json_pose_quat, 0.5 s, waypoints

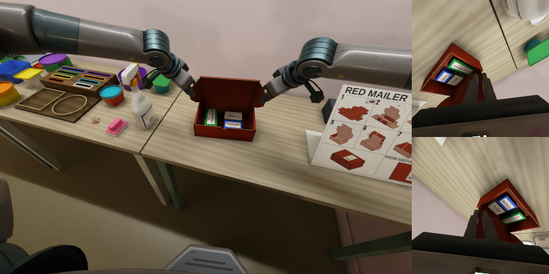R 687 -161 951, 51 17 -84, -55 82 -17, 15. L 696 134 951, 50 -20 -84, 60 78 17, 14. Base. Camera 133 8 1351, 64 7 -76, 11 -99 0
{"right": {"position": [0.687, -0.161, 0.951], "rotation": [0.281, -0.302, 0.911, 0.000], "gripper": 0.015}, "left": {"position": [0.696, 0.134, 0.951], "rotation": [0.281, 0.330, 0.901, -0.008], "gripper": 0.014}, "base": [0.000, 0.000, 0.000]}

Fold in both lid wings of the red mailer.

{"right": {"position": [0.687, -0.160, 0.951], "rotation": [0.286, -0.302, 0.909, -0.001], "gripper": 0.000}, "left": {"rotation": [0.284, 0.330, 0.900, -0.006], "gripper": 0.000}}
